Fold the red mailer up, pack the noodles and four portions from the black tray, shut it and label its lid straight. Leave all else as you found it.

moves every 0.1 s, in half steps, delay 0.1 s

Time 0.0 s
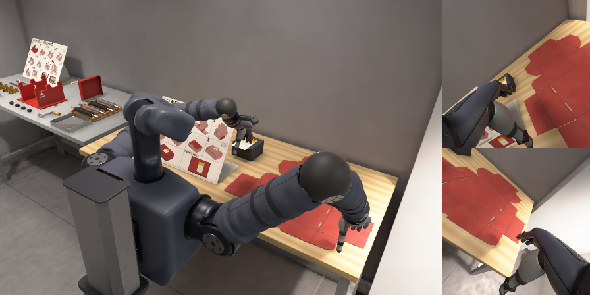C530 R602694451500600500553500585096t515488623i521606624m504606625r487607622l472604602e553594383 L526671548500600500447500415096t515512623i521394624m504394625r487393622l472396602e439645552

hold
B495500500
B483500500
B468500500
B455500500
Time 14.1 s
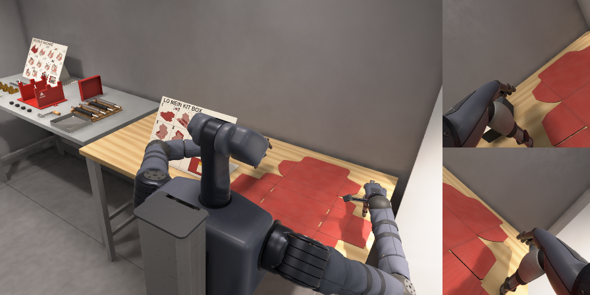C530 R649715524516587547527450582096t514489623i521606624m504606625r487607622l472604602e623698403 L552704585529589536445546430096t515512623i521394624m504394625r487393622l472396602e447671532

Rt501499500 L495542521e496518495
Rt502498500 L500534507502500499500
L501530502
L503528500
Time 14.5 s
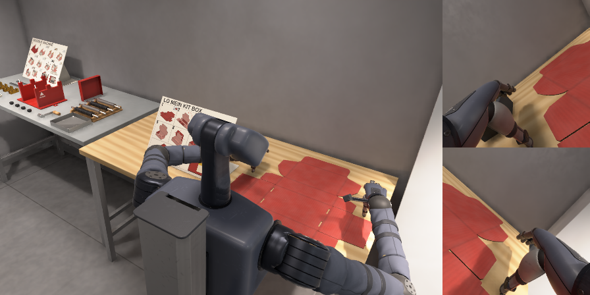C530 R649716524516587547527450582096t515489623i521606624m504606625r487607622l472604602e623698403 L551713589531587539446550432096t515512623i521394624m504394625r487393622l472396602e445676531

L501526502
Rt501497499 L501514502
hold
hold
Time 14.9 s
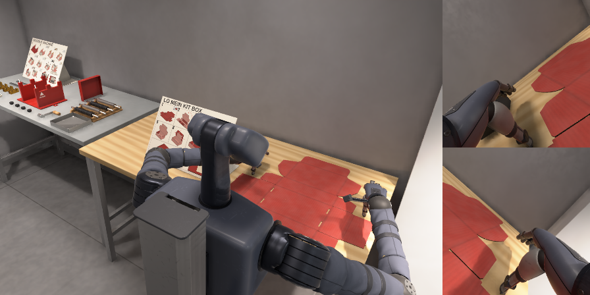C530 R649716524516587547527450582096t515489623i521606624m504606625r487607622l472604602e623698403 L551715589531587539446550432096t515512623i521394624m504394625r487393622l472396602e446678530

Rt501496499
R499510498 L500512500
R495508494t502496498 L495510494
R491506487t502495498 L489508488
R489504485t502494498 L488506487t501504499
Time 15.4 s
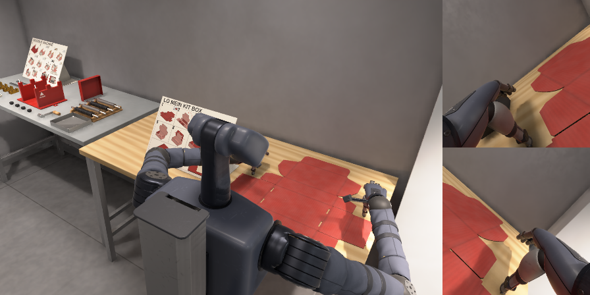C530 R649716523516587547527450582096t515490624i521606624m504606625r487607622l472604602e623698402 L551715589531587539446550432096t514509624i521394624m504394625r487393622l472396602e445678530

R489502485t502495498 L489504485t501506498
R489502485t502496498 L491504487t501507498
R487504482 L491504487t501506498
R482502476 L489504485t501506498
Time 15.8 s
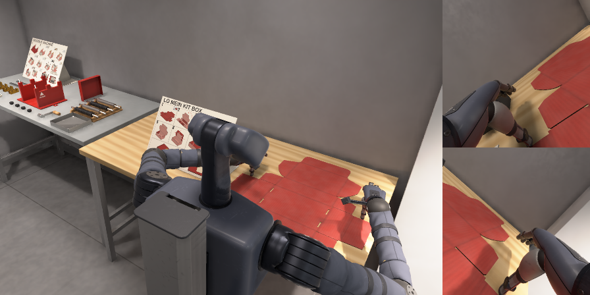C530 R647716520516587547527450582096t516486622i521606624m504606625r487607622l472604602e623699399 L548715586531587539446550432096t515510624i521394624m504394625r487393622l472396602e442678529

R480502472t501499499 L488504484
R482502476t500498499 L489504485
R486502481 L490504490500502500500t500505498
R492500489 L494506495
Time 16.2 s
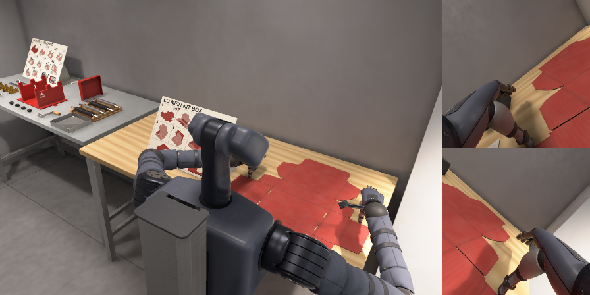C530 R643716515516587547527450582096t517485621i521606624m504606625r487607622l472604602e622700393 L546715583531587539446550432096t516513623i521394624m504394625r487393622l472396602e440679529

Rt499498499
hold
Rt498499499 Lt500503499
hold
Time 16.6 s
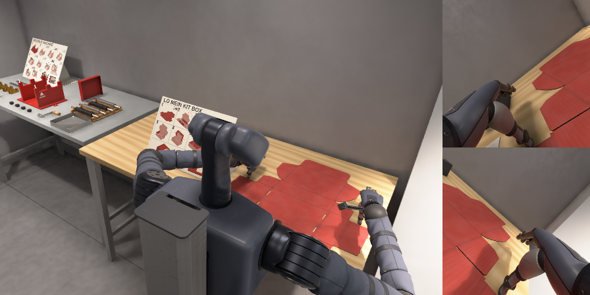C530 R642716513516587547527450582096t516485621i521606624m504606625r487607622l472604602e622700392 L546715582532587539445550433096t516513623i521394624m504394625r487393622l472396602e439679528

Lt499502499
hold
R500502503
Rt499500500
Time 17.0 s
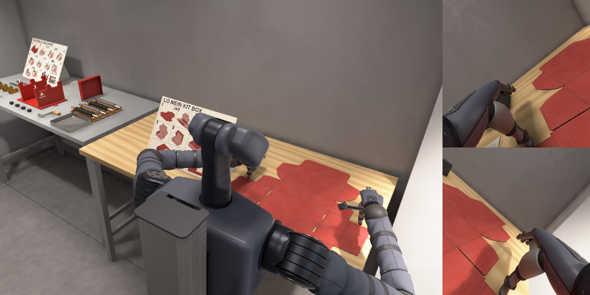C530 R642716513516587547527450582096t515484620i521606624m504606625r487607622l472604602e622700392 L546715582532587539445550433096t515513623i521394624m504394625r487393622l472396602e439679528

hold
Lt499502499
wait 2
B499500501
B497500501
R500500500t501500500 Lt499504498 B495500500
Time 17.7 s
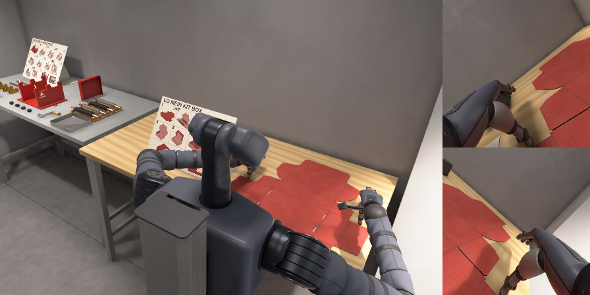C530 R642716514516587547527450582096t514484620i521606624m504606625r487607622l472604602e622700392 L546716582532587539446550433096t516512623i521394624m504394625r487393622l472396602e438679528

Lt498506497 B494500500
B493500500
B492500500
L499502498t500503499 B490500500
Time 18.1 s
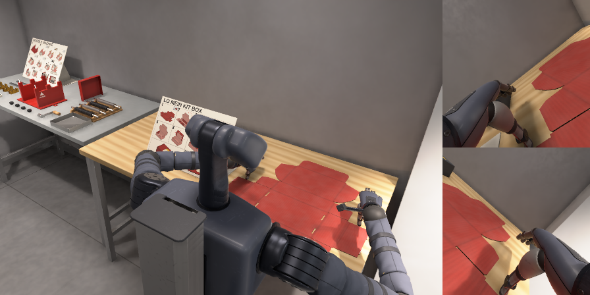C530 R640716511516587547527450582096t514485621i521606624m504606625r487607622l472604602e621700390 L544716580532587539446550433096t514515621i521394624m504394625r487393622l472396602e437679526

Lt501502499 B490500500
Rt501498499 Lt501502499 B490500500
Lt501501499 B490500500
B490500500
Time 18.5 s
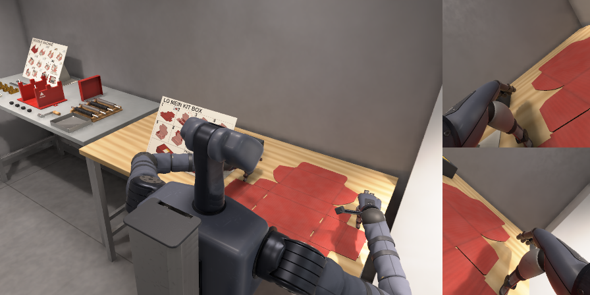C530 R638716508516587547527450582096t515485620i521606624m504606625r487607622l472604602e619700386 L541716576531587539446550433096t514515621i521394624m504394625r487393622l472396602e435679523

Lt501502499 B490500500
B490500500
Lt501502499 B491500500
B493500500
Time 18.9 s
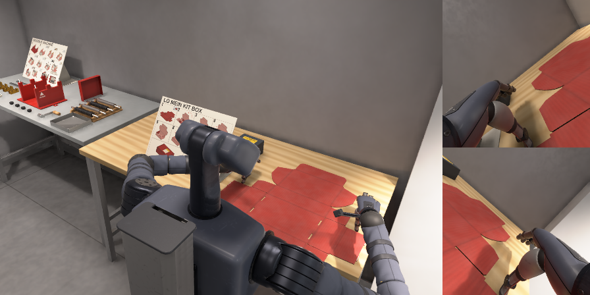C530 R635716504516587547527450582096t515485620i521606624m504606625r487607622l472604602e616700383 L539716572531587539446550433096t514515621i521394624m504394625r487393622l472396602e432679519

B494500500
Lt501502500 B495500500
hold
B499500500
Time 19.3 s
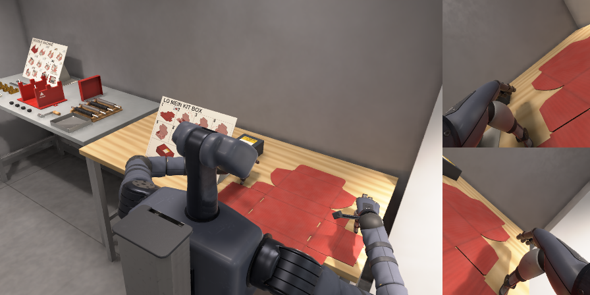C530 R634716502516587547527450582096t515485620i521606624m504606625r487607622l472604602e615700380 L538716570531587539446550433096t515515621i521394624m504394625r487393622l472396602e431679516

Lt501501499
Rt500499500 B498500500
B497500500
B495500500
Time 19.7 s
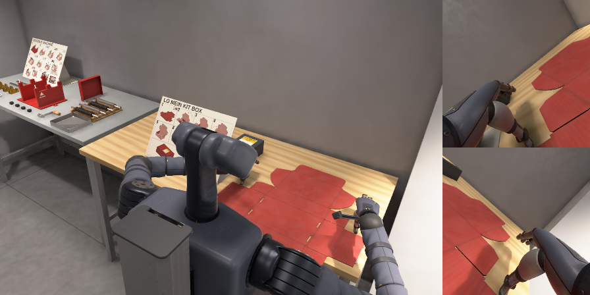C530 R634716502516587547527450582096t515484620i521606624m504606625r487607622l472604602e614700380 L538716570531587539445550433096t515515621i521394624m504394625r487393622l472396602e430679516

B494500500
Lt500501500 B493500500
B492500500
B491500500
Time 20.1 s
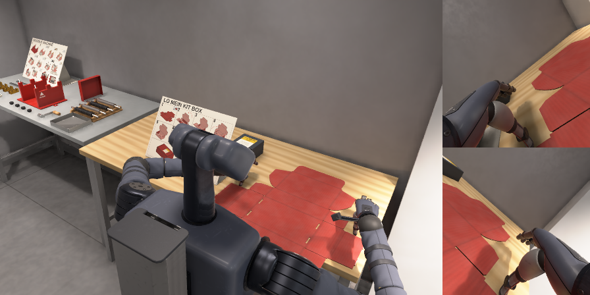C530 R632716499516587547527450582096t515484621i521606624m504606625r487607622l472604602e613700378 L536716568531587539446550433096t516514621i521394624m504394625r487393622l472396602e429679514

Lt499502499 B491500500
B490500500
B489500500
Rt500499499 B490500500
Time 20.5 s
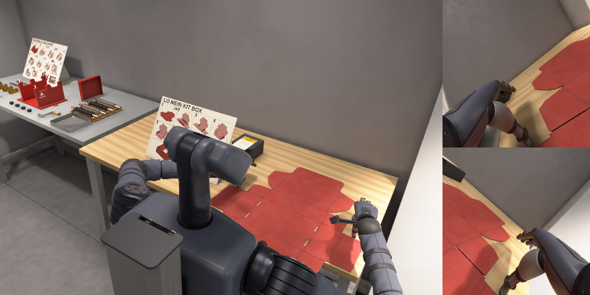C530 R630716496516587547527450582096t515485621i521606624m504606625r487607622l472604602e611700374 L534716564531587539446550433096t515514621i521394624m504394625r487393622l472396602e427679511

B490500500
B490500500
Rt500499500 B491500500
Lt501502499 B492500500
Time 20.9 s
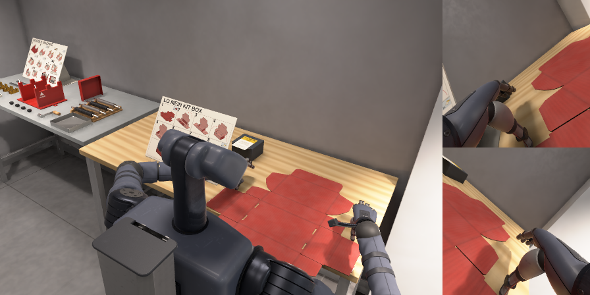C530 R628716492516587547527450582096t515485620i521606624m504606625r487607622l472604602e609700371 L531716560531587539446550433096t514514621i521394624m504394625r487393622l472396602e425679507

B493500500
B494500500
B495500500
B496500500
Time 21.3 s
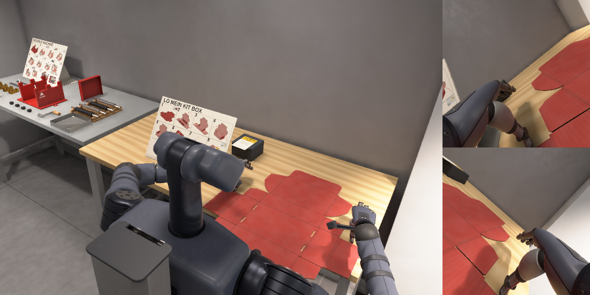C530 R626716490516587547527450582096t515485621i521606624m504606625r487607622l472604602e607700368 L530716558531587539446550433096t515514621i521394624m504394625r487393622l472396602e423679504

hold
hold
B498500500
B495500500
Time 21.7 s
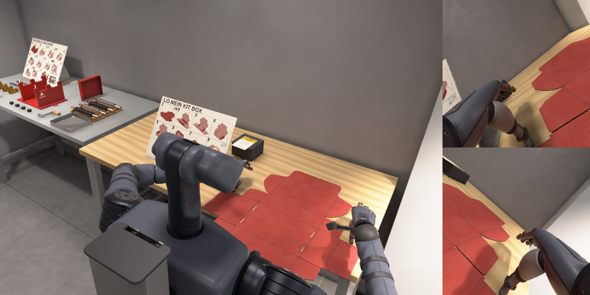C530 R626716489516587547527450582096t514484620i521606624m504606625r487607622l472604602e606700367 L530716557531587539446550433096t515515621i521394624m504394625r487393622l472396602e422679503

B493500500
B491500500
B491500500
B492500500
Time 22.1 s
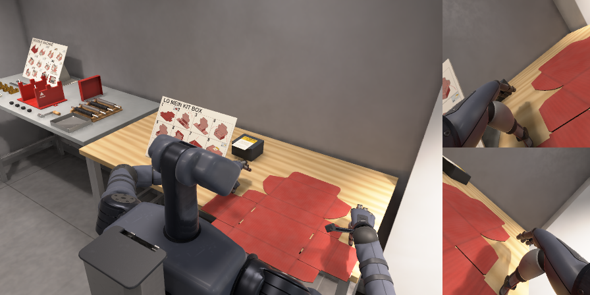C530 R624716486516587547527450582096t514485621i521606624m504606625r487607622l472604602e605700365 L528716554531587539446550433096t515514621i521394624m504394625r487393622l472396602e421679501

Rt501499499 B495500500
hold
hold
Rt501499500
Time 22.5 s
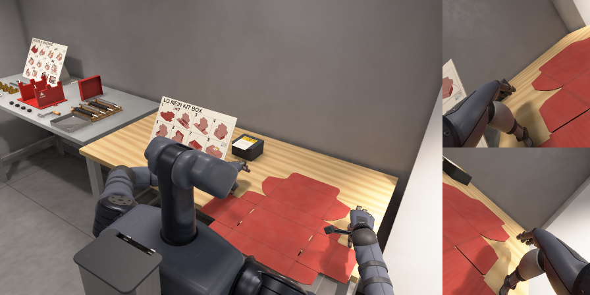C530 R623716484516587547527450582096t515484620i521606624m504606625r487607622l472604602e604700363 L527716553531587539446550433096t515515621i521394624m504394625r487393622l472396602e420679499

hold
hold
hold
hold
R500500500 Le499526491
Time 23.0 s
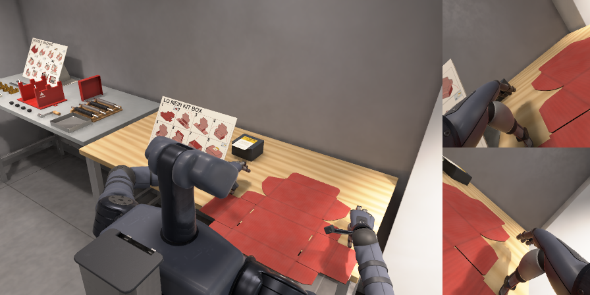C530 R623716485516587547527450582096t515484620i521606624m504606625r487607622l472604602e604700363 L527716553531587539446550433096t515515620i521394624m504394625r487393622l472396602e420679499

Le502554482
Lt500499501e506562478
L500500500t500498502e508558477
Lt500498501e514558475
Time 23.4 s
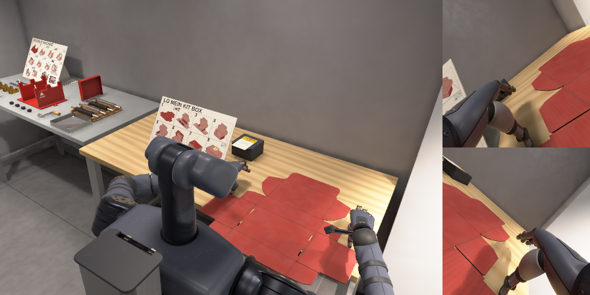C530 R623716485516587547527450582096t515483620i521606624m504606625r487607622l472604602e604700363 L527716553531587539445550433096t515515621i521394624m504394625r487393622l472396602e420687496

Le516560471
Lt500500499e521562468
Rt500500499 Lt500501499e525560467
Le530558463
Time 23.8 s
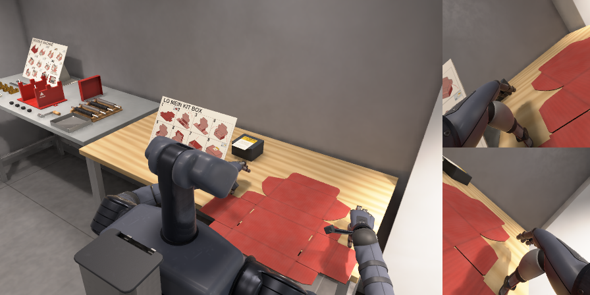C530 R623716485516587547527450582096t515483620i521606624m504606625r487607622l472604602e604700363 L527716553532587538445550433096t515514621i521394624m504394625r487393622l472396602e424700490

Le536558462
Le541556458
Le547552456
Rt500499500 Le553546454
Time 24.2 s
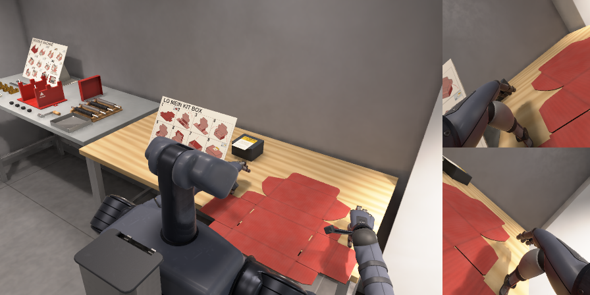C530 R623716485516587547527450582096t515484619i521606624m504606625r487607622l472604602e604700363 L527716553532587538446550433096t515514621i521394624m504394625r487393622l472396602e431712482

Rt500500501 Lt500500501e559542452
Rt500502503 Le564538452
Le567530452
Rt500503501 Lt500498500e545518467
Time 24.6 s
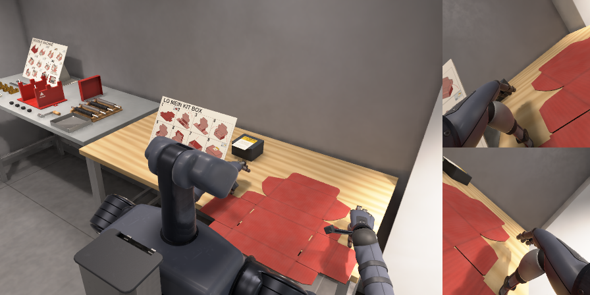C530 R623716484516587547527450582096t515484621i521606624m504606625r487607622l472604602e604700363 L527715553532587539446550433096t515515622i521394624m504394625r487393622l472396602e443721472

Rt500504501
Rt500504501 Lt500500499
Rt500504501 Lt500502499
Rt501504501
Rt501503501
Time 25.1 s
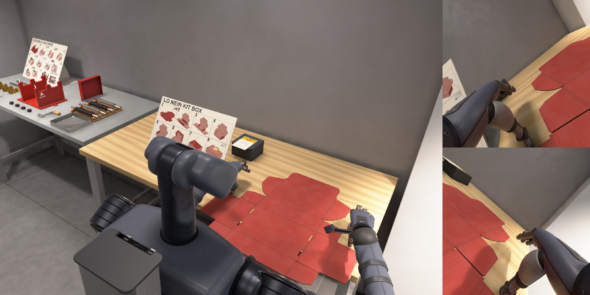C530 R623715484515587547527451582096t514487622i521606624m504606625r487607622l472604602e604700363 L527716553531587539446550433096t515514621i521394624m504394625r487393622l472396602e449724468

hold
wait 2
Rt501501501e490516503
Re474540511
Re460554519
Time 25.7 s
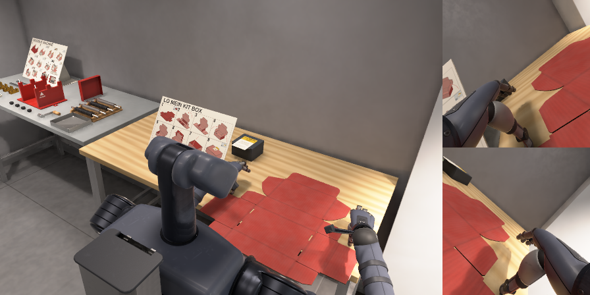C530 R623715484516587547527450582096t515488623i521606624m504606625r487607622l472604602e603701363 L527716553531587539446550433096t515515621i521394624m504394625r487393622l472396602e449724468

Re453558524
Re449556529 Lt501501500
Re446554534 L500502500t501498502
Rt501500500e440550540
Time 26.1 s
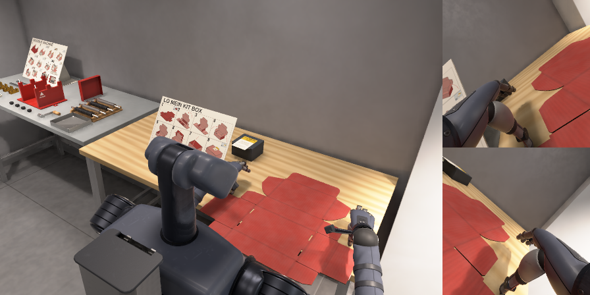C530 R623715485515587547527450582096t515489623i521606624m504606625r487607622l472604602e594712368 L527716553531587539446550433096t515515621i521394624m504394625r487393622l472396602e449724468

Re438546544 Lt500497501
Rt501499500e436540548
Re434534552
Rt500498499e434526555 Lt501497501
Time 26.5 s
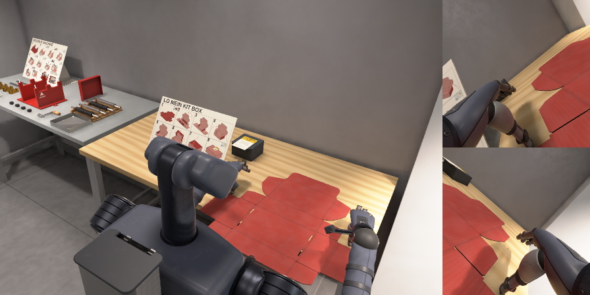C530 R623715484515587547527450582096t515489623i521606624m504606625r487607622l472604602e581722377 L527716553531587539445550432096t515514622i521394624m504394625r487393622l472396602e449724468

Re454516538
Lt501500500
Rt501497499 Lt500503498
hold
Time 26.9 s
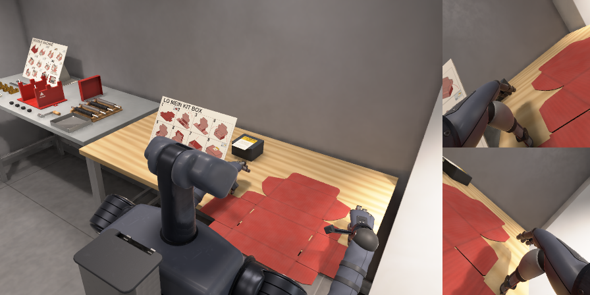C530 R623716485515587547527450582096t515490623i521606624m504606625r487607622l472604602e572725385 L527716553531587539446550432096t515512622i521394624m504394625r487393622l472396602e449724468

Rt501496499
R498502501500498500500t500505501i500496501m500496500r500496500l500497502 L499496498t499502500
R498500504494486499500t500514501i500488501m500488500r500488500l500491505 L501476487498506501500t499502500
R496500508490474497500t500511501i500487501m500488500r500488500 L505458472500512503500
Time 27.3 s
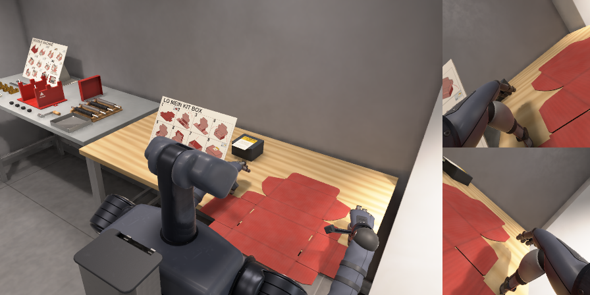C530 R623716484515587547526451583096t515490624i521603625m504604625r488604622l472603603e572725385 L527715552532587538445550433096t515515621i521394624m504394625r487393622l472396602e449724468

R497496510489468495500t500505500i500490500m500489500r500489500l501492504 L507468445499522506500t500499501
R494494509489468495500t500503500i500496500m500495500r500495500l500497501 L508490418497532507500t501497502
R493494507490468497500t500506500i500499500m500499500l500497501 L508500408497538507500t501496502
R492496506490468497500t501519500i500492500m500497500 L508502408495538506500
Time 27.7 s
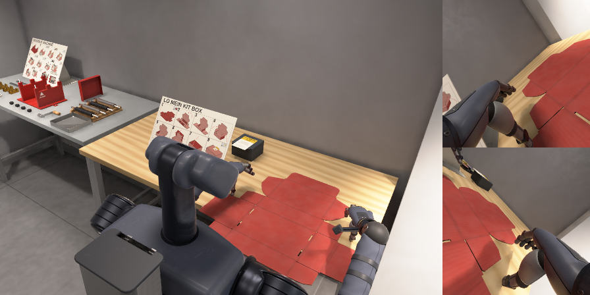C530 R621716486507591541504458591075t515501625i521590626m504591625r488591622l473592608e581719386 L528710539534588532432547444096t515514622i521394624m504394625r487393622l472396602e445723469

R494496505496466498500t500504500i500498500m500498500 L509504407495538506500
R494496502504466499500t500496500i500501500m500499500 L511504406496538508500
R494498499513470501500 L509502407496538508500e486502498
R495500496520472500500 L509502407496538508500
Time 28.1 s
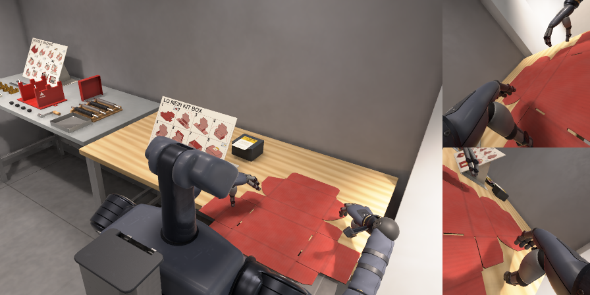C530 R619715487498591542481459589068t515507625i521589626m504590625r488591622l473589609e587714388 L531710518537591519416541464096t515512623i521394624m504394625r487393622l472396602e439724468

R494500495524474502500i500501500 L511502406496538508500
R494500495525478504500 L511502406496538508500
R495502496526478506500 L511502406495538506500
R495502496526478506500 L511504409495538506500
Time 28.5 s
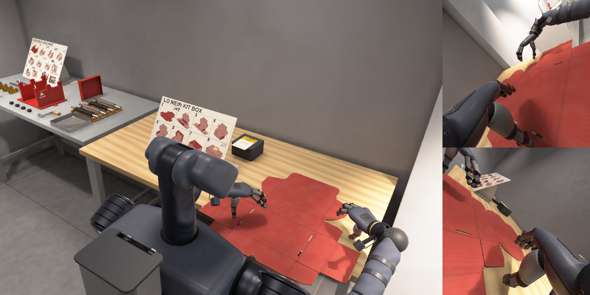C530 R618714487488582556466443575071t515504625i521590626m504590625r488591622l473589609e586714387 L533711498535593507407536488096t515512623i521394624m504394625r487393622l472396602e437724468

R496502495525478504500 L510506411496538508500
R496502495524480502500 L509512420497536507500
R496500498516486501500 L507524448498526504500e506508488
R497500500 L502536479498516501500
